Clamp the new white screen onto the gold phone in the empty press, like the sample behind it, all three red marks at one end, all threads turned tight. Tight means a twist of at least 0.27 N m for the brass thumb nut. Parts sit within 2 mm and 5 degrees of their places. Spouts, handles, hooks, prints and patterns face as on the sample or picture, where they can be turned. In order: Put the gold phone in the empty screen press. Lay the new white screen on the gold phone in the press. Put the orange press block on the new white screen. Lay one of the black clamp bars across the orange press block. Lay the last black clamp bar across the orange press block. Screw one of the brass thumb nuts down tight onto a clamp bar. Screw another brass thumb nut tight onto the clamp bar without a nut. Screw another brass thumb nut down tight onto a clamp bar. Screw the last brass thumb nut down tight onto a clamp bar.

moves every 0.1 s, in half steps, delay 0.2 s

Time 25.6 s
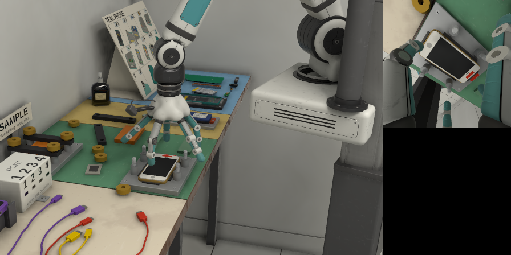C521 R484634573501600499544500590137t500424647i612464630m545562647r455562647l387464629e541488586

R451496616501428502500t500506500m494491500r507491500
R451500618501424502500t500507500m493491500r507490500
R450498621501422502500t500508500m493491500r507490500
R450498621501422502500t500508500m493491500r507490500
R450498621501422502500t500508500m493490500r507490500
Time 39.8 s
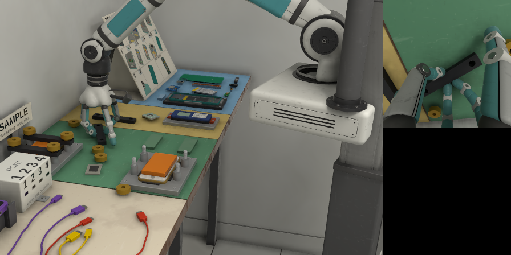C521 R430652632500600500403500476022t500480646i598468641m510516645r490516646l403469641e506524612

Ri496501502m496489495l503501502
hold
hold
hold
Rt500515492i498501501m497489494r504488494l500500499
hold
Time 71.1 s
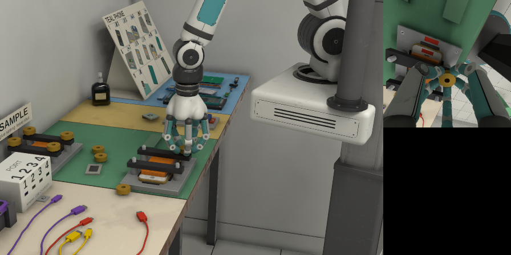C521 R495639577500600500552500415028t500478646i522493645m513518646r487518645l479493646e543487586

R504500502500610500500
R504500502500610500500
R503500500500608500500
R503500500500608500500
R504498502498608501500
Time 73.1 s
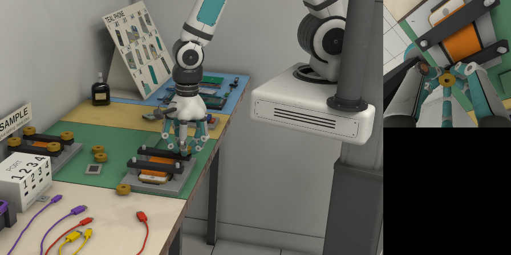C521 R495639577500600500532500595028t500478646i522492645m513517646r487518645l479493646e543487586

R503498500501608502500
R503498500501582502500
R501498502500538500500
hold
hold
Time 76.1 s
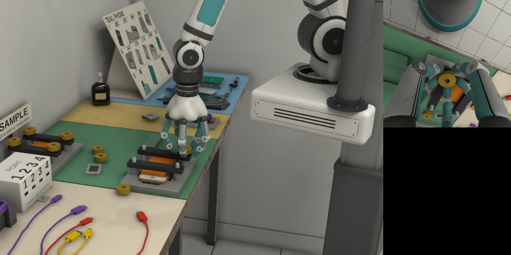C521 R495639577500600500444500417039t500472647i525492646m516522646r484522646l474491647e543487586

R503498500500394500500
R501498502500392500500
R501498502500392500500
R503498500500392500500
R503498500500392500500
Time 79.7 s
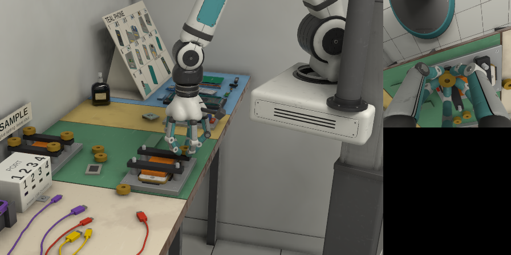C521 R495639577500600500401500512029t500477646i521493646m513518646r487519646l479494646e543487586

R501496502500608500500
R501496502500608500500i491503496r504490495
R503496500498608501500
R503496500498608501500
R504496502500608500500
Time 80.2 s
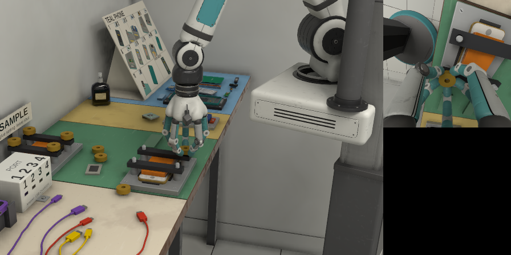C521 R495640577500600500456500590029t500477646i521493646m513518646r487518646l479494646e543487586

R503496500500608500500
R503496500500606500500
R502496503500606500500
R503496500500608500500
R503494500500608500500
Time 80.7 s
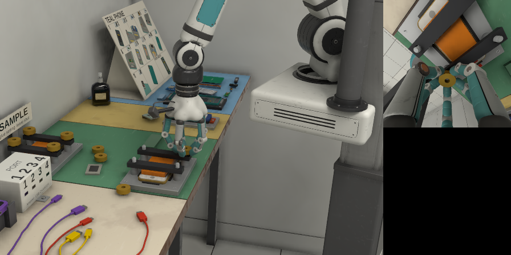C521 R495640577500600499551501586029t500477647i521493646m513518646r487518646l479494646e543487586

R504494502500580500500
R503496500500538500500
Rm495493496r504490495
Rt500508496i493502496m496494497r503491496l510502495
Rt500507497i495502497m497496498r502493497l509501496
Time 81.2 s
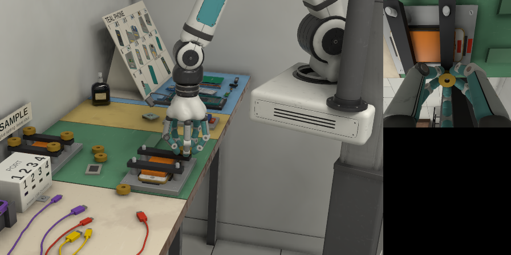C521 R495640577500600500593500536029t500477647i521493646m513518646r487518646l479494646e543487586

hold
hold
R504494502l508502496
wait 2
R504494502500498500500t500506497i495501498m498496498r502495498l506502497
R503494500500496500500t500502499i499500499m499499499r500498499l502501499
R503494500500494500500t500499500i501500500m500501500r500501500l499500500
R503494500500486500500m501501500
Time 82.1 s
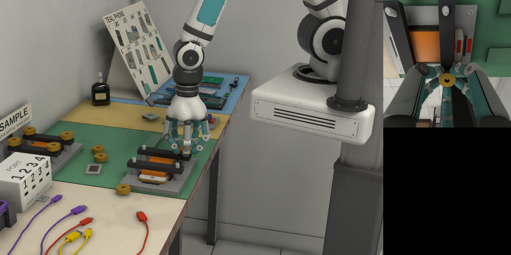C521 R495639577500600500593500538030t500477647i522493646m513519646r486518646l479493646e543487586

R503496500500450500500t500499500i501500500r500501500l499500500
R503498500500414500500t500499500i501500500m501501500r499501500
R501498502500396500500t500498500i503499500m502502500r498502500l498499500
R501498502501392502500
R504498502501392502500m501500500r499501500
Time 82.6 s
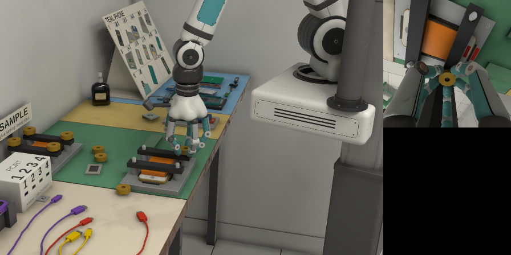C521 R495639577500600500559500581034t500474647i524493646m514521646r485520646l477492647e543487586

R503498500500392500500t500499500i500499500m501500500l498500500
R501498502500392500500r500501500
R501500502500394500500
R503498500500394500500i500500501
R503498500500392500500m500501500r499501500
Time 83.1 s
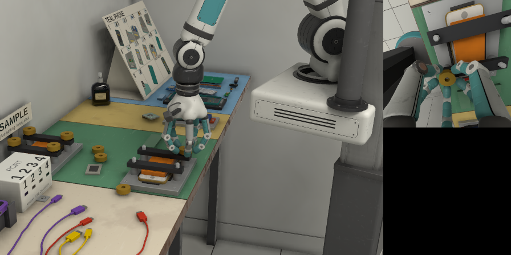C521 R495639577500600500465500594037t500473647i525491646m516521646r485521646l475492647e544487586

R501498502500392500500i501500500
R501498502500392500500
R501498502500392500500
R503498500500392500500
R503500500500392500500
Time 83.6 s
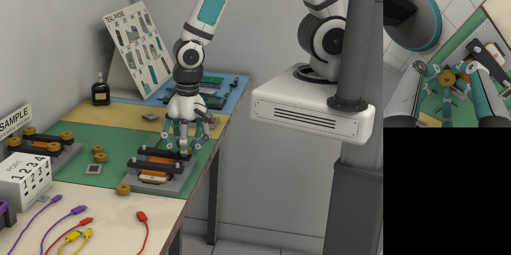C521 R495639577500600500402500521039t500473647i526491646m516522646r484522646l475492647e544487586

R503498500500392500500
R501498502500394500500
R501498502500394500500
R503500500500392500500
R503498500501392502500
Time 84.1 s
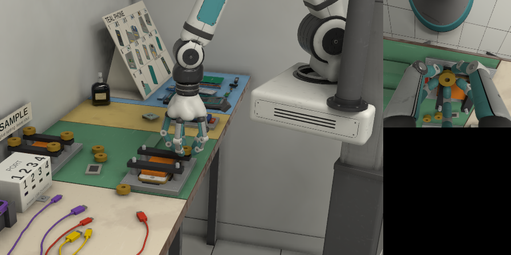C521 R495639577500600500429500430039t500473647i526491646m516522646r484522646l475492647e544487586

R503498500501392502500
R501498502500392500500
R501498502500392500500
R501498502500392500500
R503498500500392500500
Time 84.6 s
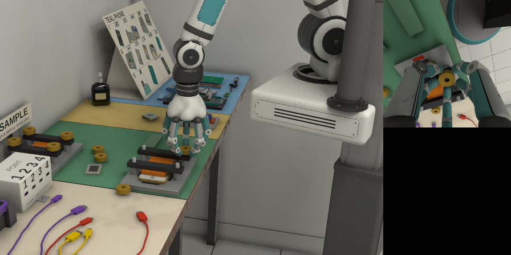C521 R495639577500600500520500402039t500473647i526491646m516522646r484522646l475492647e544487586

R503498500500394500500
R503498500500394500500
R503500500500392500500
R501500502500392500500
R501498502500420500500
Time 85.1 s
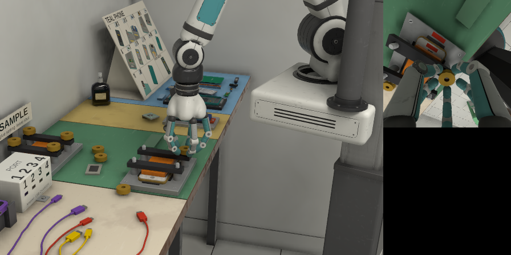C521 R496639577500600500593500463039t500473647i526491646m516522646r484522646l475492647e543487586

R503498500498462501500
R503498500
hold
hold
hold
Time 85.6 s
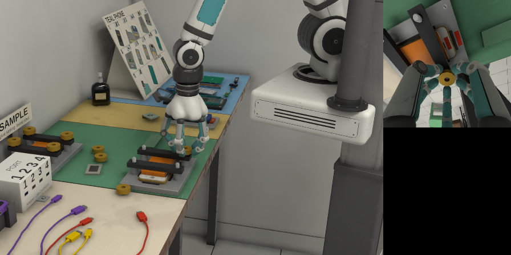C521 R495639577500600500600500499039t500473647i526491646m516522646r484522646l475492647e544487586

hold
R501500502
hold
R501500502
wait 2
R503498500501502502500t500503499i499500500m500499500r501499500l502500500
R503498500501504502500t500506499i496502500m497496500r503496500l505501500
R503498500500506500500i492503500m495493500r505493500
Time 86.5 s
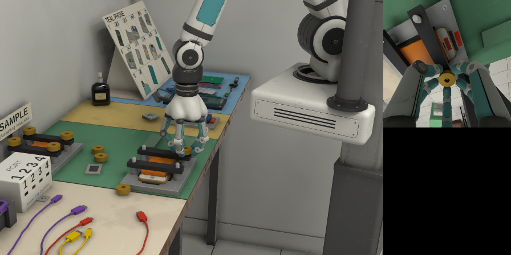C521 R495639577500600500600500499039t500473647i526491646m516522646r484522646l475492647e543487586

R501500502500516500500t500505500i496501500m498497500r502497500l505502500
R501500502500548500500t500499500i495501500r503496500l500500499
R503500500500582500500t500503499i496501498m497496498r503496498l506502497
R503500500500598500500t500509496i488504494m491489494r507489494l514503493
R501500502500602500500t500515493i481507489m487484489r511484489l521506489
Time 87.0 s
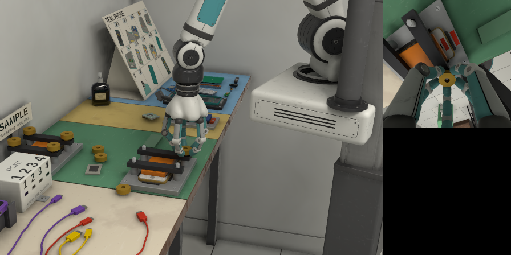C521 R495639577500600500596500474030t500477647i522493647m514519647r487519647l477493647e543487586

R501500502500602500500t500515492i480507488m487483488r512483488l522506488
R501498502500602500500
R503498500498602501500i481506489m487484489
R503498500498602501500
R501498502500602500500l521505489
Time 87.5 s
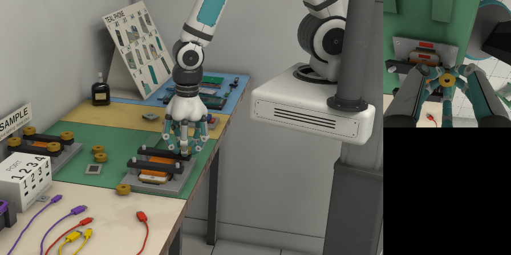C521 R495639577500600500536500407027t500479646i521494646m513517646r488517646l479494646e543487586

R501498502500596500500
R503498500500562500500
hold
hold
Rm486485489r511483489
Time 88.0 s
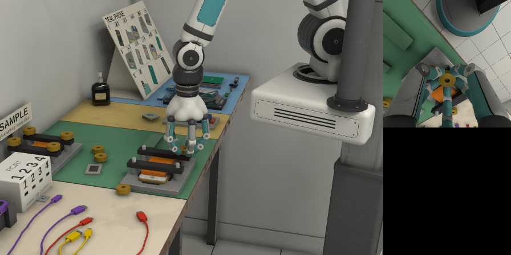C521 R495639577500600500463500407027t500479646i521494646m513517646r488517646l479493646e543487586

R501498502500506500500
R501498502500544500500
R501498502498584501500
R501498502498602501500
R501498502500606500500
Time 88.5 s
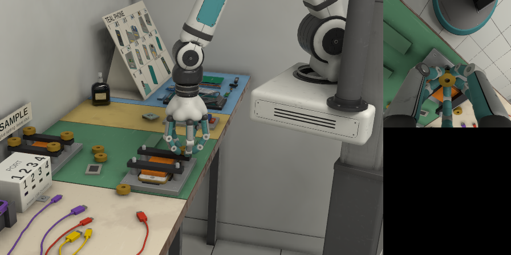C521 R495639577500600500444500417027t500479646i521494646m513517646r488517646l479493646e543487586

R501498502500606500500
R501498502500606500500
R501498502500606500500
R501498502500606500500
R501498502498606501500m485485489l521504489
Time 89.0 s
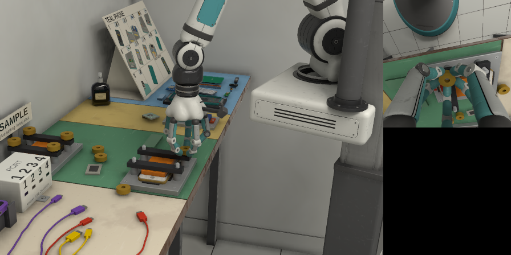C521 R495640577500600500400500500027t500479646i521494646m513517646r488517646l479493646e543487586

R501498502498608501500
R503498500500608500500
R503498500500606500500
R504498502500606500500
R502498503500606500500
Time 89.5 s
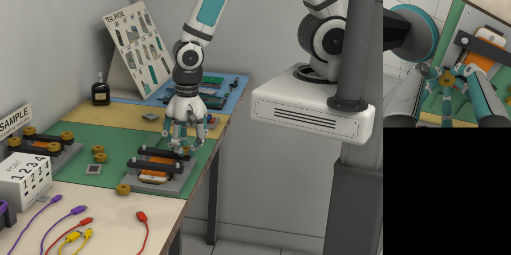C521 R495640577500600500444500583027t500479646i521494646m512518646r487517646l479493646e543487586

R503498500500606500500
R503498500500600500500
R503498500500564500500
Ri481505489m486485489r512484489l521506488
hold
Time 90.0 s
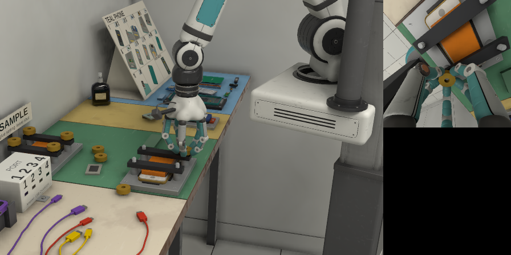C521 R495640577500600500533500594027t500479646i521494646m512518646r487517646l479492647e543487586

R503498500501500502500
hold
hold
R502498503500542500500t500513493i482504490m487486490r512485490l519505490
R503498500500586500500t500511494i485503492m489488492r510488492l517504491
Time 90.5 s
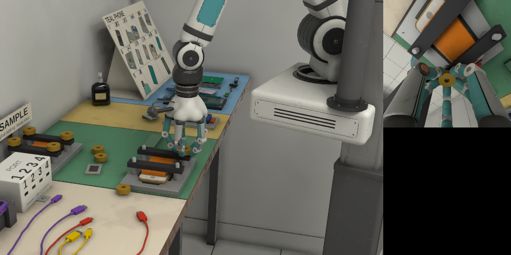C521 R495640577500600500537500593027t500479646i521494646m512518646r487517646l479493646e543487586

R503498500500606500500t500510495i486503493m489490493r509489493l516504492
R501498502500604500500t500509495i487503493m489491493r508489493l514503493
R501498502500572500500i488503494r507489494
Ri489504494m489492494r506489494l514502494
Rt500509496m488493494r505489494l513501494
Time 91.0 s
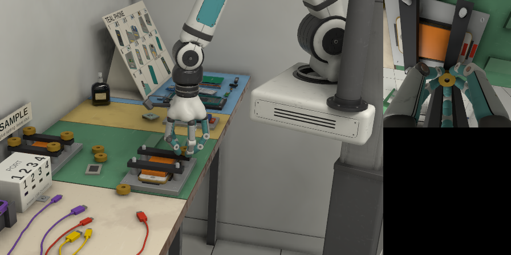C521 R495640577500600500591500542027t500478646i520492646m514517646r488518646l478494646e543487586

Ri489505494l513500494
Rt500507496i491505495m491493495r504491495l511500495
R501498502498498501500t500503498i496502498m496498498r502496498l505500498
R501498502498492501500t500500499i500499500m500501500r500501500l500501500
R501498502500488500500t500499500l499500500
R501498502501484502500i501500500m500501500r500501500
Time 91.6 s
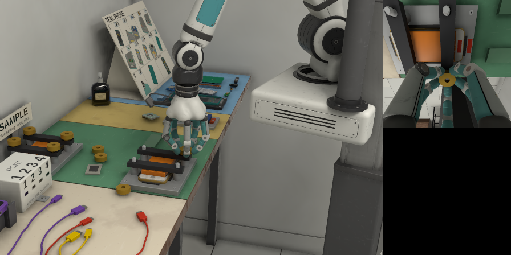C521 R495640577500600500592500539029t500478646i521492646m515517646r488519646l478494647e543487586

R503498500501458502500t500499500i501500500m501501500l499500500
R503498500500424500500t500498500i502499500m502501500r499501500l498499500
R503498500500404500500t500497500i502498499m502502500r499502499l498499499
R501498502500400500500r499502499
R502498503500400500500t500499500i501500500
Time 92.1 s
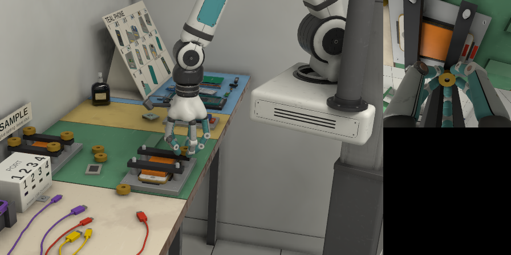C521 R495639577500600500568500574033t500475646i523491647m516519647r487521647l476493647e543487586

R501498502500402500500t500499500i501501500m500501500r498501500l499499500
R503498500500432500500i501501501m499501500r498500501
R503498500500472500500m499501500
Rm499501500
Ri501500500m500501500
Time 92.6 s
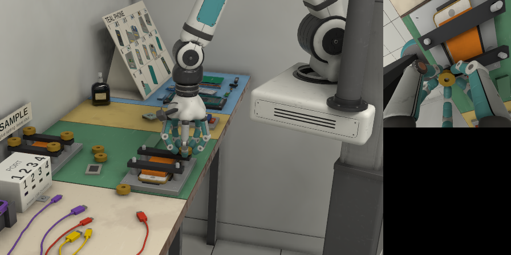C521 R495639577500600500498500600038t500473646i525491646m517521647r485522646l474492646e543487586

Ri499501500m499499500r500499500
Rt500503501i496502500m497496500r503496500l504501501
R501498502500504500500t500507501i495502500l507502501
R501498502500506500500t500504500i495502500m497496500r503496500l505501500
R503500500500510500500t500503500i497501500m497496500r503495500l506502500
R503500500500538500500t500504498i495502498m497497498r503496498l505501498
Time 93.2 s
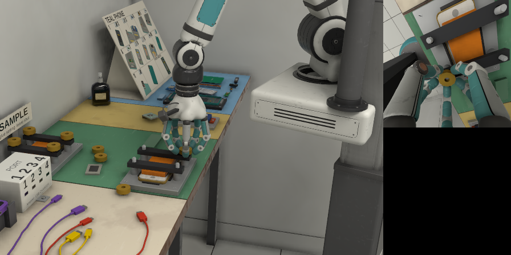C521 R495639577500600500499500600031t500476647i523492647m514519647r486520647l477493647e543487586

R503500500500570500500t500510495i487505493m492490493r508489493l513504493
R501500502500588500500t500516492i479509488m487484488r512483488l521505488
R501500502500590500500t500517491i478511486m484483486r512481487l524502486
R501498502500562500500i479513486m482485487r510481488l524498487
R501498502500526500500i480514486m480486487r508480488l524496487
